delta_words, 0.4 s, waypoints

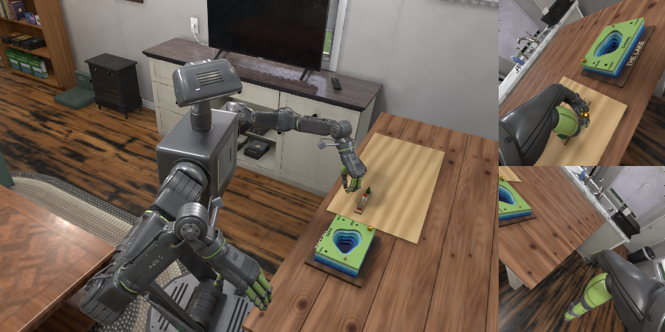R 1 743 548, -1 100 0, 96 1 -27, 96, tips 15 -12 123, 21 106 124, 4 106 125, -13 107 122, -28 104 102. L 394 904 1131, 0 100 0, -50 0 86, 6, tips 15 -36 124, 24 -58 126, 6 -57 125, -10 -40 59, -21 -40 54. Base. Camera 1829, 1 58 81, 100 -2 0

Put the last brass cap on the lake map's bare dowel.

R down 1 near 1 L left 23 up 20 near 100 ccw 6 close 6t501488496i499507498m500506497r500499498l500499498
